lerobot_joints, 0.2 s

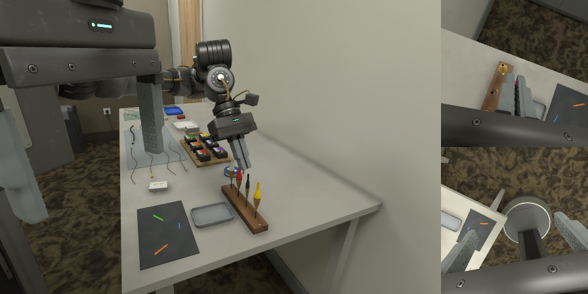R joints 150 -9 -132 96 -29 53 -157, 457 21 1094, 0 0 -100, 0 -100 0, 110. L joints 55 72 -35 132 -82 -7 110, 466 370 934, 47 -28 -84, -54 -84 -3, 3. Torso joints 652. Camera 622 -95 1187, -39 83 -39, 90 43 1
{"right_j1.pos": 149.6, "right_j2.pos": -9.2, "right_j3.pos": -131.7, "right_j4.pos": 95.8, "right_j5.pos": -28.8, "right_j6.pos": 53.4, "right_j7.pos": -157.2, "right_grip.pos": 100, "left_j1.pos": 54.8, "left_j2.pos": 72.0, "left_j3.pos": -34.5, "left_j4.pos": 131.8, "left_j5.pos": -82.5, "left_j6.pos": -7.0, "left_j7.pos": 109.8, "left_grip.pos": 3, "t1.pos": 651.9}

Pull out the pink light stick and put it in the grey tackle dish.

{"right_j1.pos": 149.6, "right_j2.pos": -9.2, "right_j3.pos": -131.7, "right_j4.pos": 95.8, "right_j5.pos": -28.7, "right_j6.pos": 53.3, "right_j7.pos": -157.1, "right_grip.pos": 100, "left_j1.pos": 73.5, "left_j2.pos": 71.3, "left_j3.pos": -56.6, "left_j4.pos": 133.7, "left_j5.pos": -85.1, "left_j6.pos": -3.9, "left_j7.pos": 114.3, "left_grip.pos": 0, "t1.pos": 651.7}
